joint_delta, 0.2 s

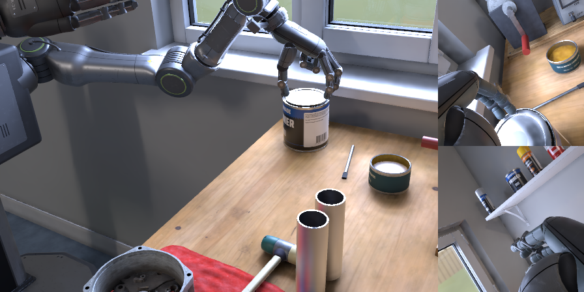R joints 79 26 93 60 -67 71, 707 -29 1353, 7 98 -17, 93 0 37, 114, tips 18 -13 147, 25 124 148, 5 125 149, -15 125 145, -33 123 122. L joints 78 32 58 13 -102 19, 863 387 1036, 1 1 -100, -94 -35 -1, 79, tips 17 -9 148, 28 -104 150, 7 -108 149, -12 -51 67, -26 -50 60. Torso joints 520. Camera 1302 -610 1503, -50 72 -48, 84 54 -7

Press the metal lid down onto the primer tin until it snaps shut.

R502500498500500500500 L503501491503499497496t501504502i500493501m500497501r500501505l501502506
